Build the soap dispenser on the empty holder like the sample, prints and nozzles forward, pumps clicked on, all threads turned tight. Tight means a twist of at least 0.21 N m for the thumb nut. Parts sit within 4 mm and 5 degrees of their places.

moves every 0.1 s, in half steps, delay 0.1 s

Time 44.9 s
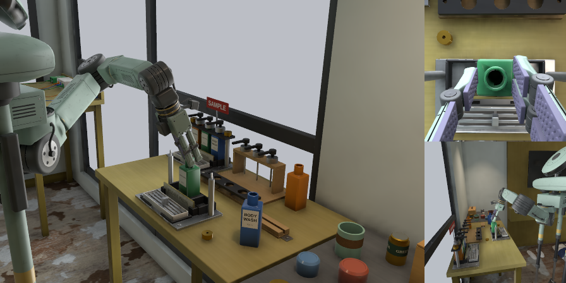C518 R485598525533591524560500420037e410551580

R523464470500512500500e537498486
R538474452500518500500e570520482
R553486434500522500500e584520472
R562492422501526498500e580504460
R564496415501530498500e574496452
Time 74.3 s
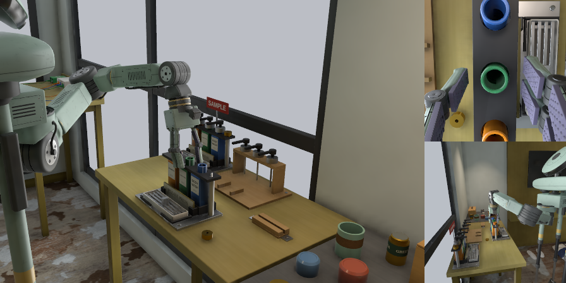C518 R485602526518595476419500441057e399562587

R501442528507500505489
R503452556514500509500
R503470582520500516500
R503494592522500516500
R503516594522500516500
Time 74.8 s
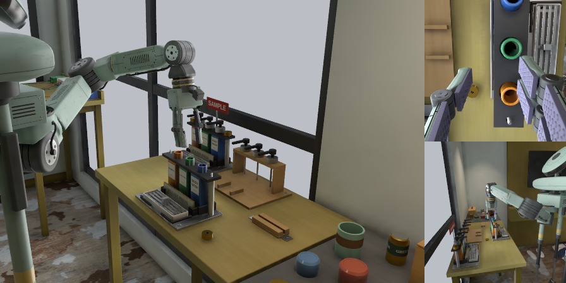C518 R486590537512598484419500441046e400554584

R502546577519500513500
R501574562518500510500
R501594539511500506500
R501600522505500504500
R499596508
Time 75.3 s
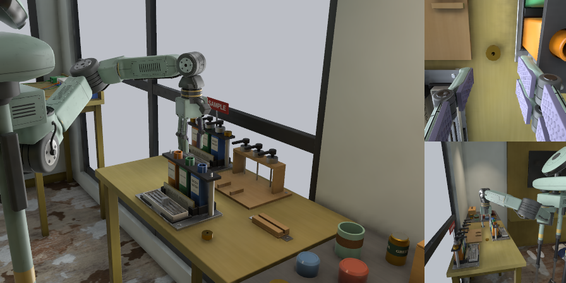C518 R486603555501600499419500441046e401556585

R499586502502500501500
R501566498
R501544498
R500522500
hold
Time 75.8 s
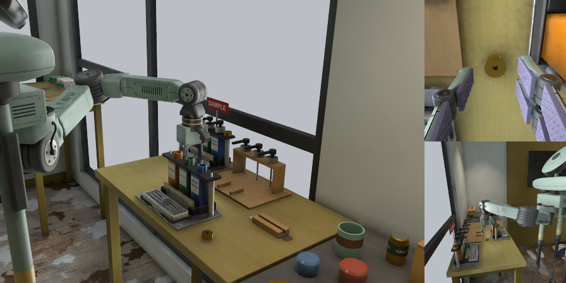C518 R486623556500600500419500441046e402565588

hold
hold
R500508500500504500500
R501516498500508500500
R501524498500508500500
R500524500
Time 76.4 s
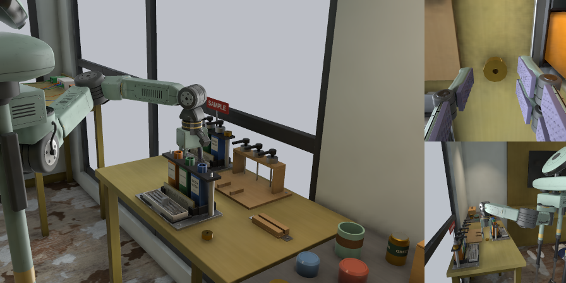C518 R486626556500600500418500443046e402566588

R500522500500502500500
R500518500
R500510500
hold
hold
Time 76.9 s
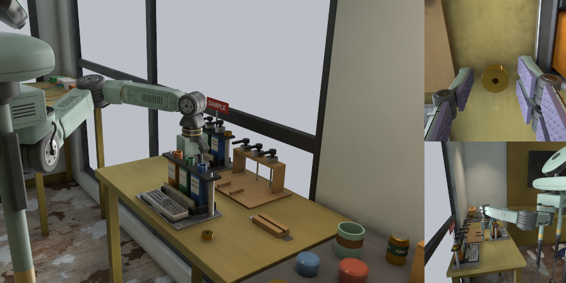C518 R486631556500600500416500445046e402569589

R500500500500500500476
hold
hold
hold
hold
hold
